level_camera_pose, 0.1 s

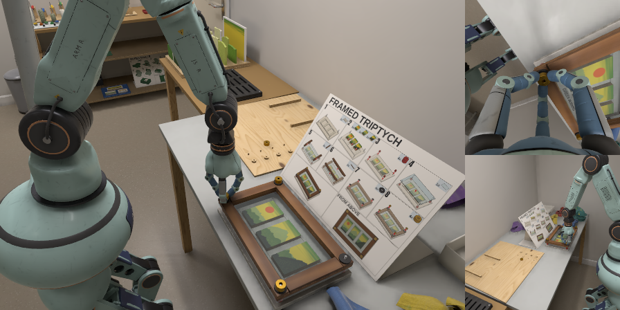R -27 600 643, 0 100 0, 84 0 -54, 15, tips 0 -14 146, 15 9 146, -13 8 146. Base. Camera 1478, 0 59 81, 100 1 0
R493650411500600500584500446015t500500500i500500500m500500500 B500500500

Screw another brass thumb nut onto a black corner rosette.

R493650411500600501551501414000t501510496i481490489m515496493
